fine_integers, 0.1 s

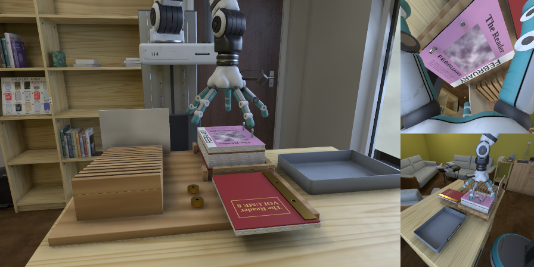R 504 161 146, 0 -2 -100, 4 -100 2, 158, tips 0 -117 127, 111 -36 129, 69 95 129, -70 96 129, -113 -37 128. Base. Camera 1215 17 303, -96 10 -26, 10 99 -1
50353,16052,14638,31204,625,50,15810,0,-11707,12716,11140,-3608,12937,6924,9511,12907,-6959,9558,12866,-11279,-3693,12840,0,0,0

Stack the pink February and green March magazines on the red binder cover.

50339,15997,11908,31200,624,36,15810,0,-11762,12740,11293,-3649,12791,6935,9539,12883,-6974,9546,12871,-11239,-3612,12834,-3,15,5
